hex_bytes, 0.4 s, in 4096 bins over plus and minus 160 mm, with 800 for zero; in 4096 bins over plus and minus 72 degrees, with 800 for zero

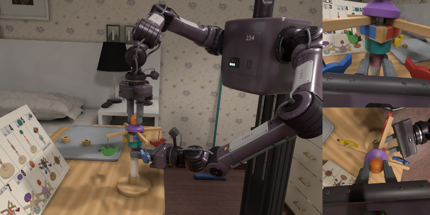R -78 261 831, 0 100 0, 78 0 -62, 29. L -71 380 829, -93 9 35, 35 0 94, 27. Base. Camera 520, 1 25 97, 100 -4 0

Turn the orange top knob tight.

80080580180D7FCD74CEB800800800800800800FFF800800800
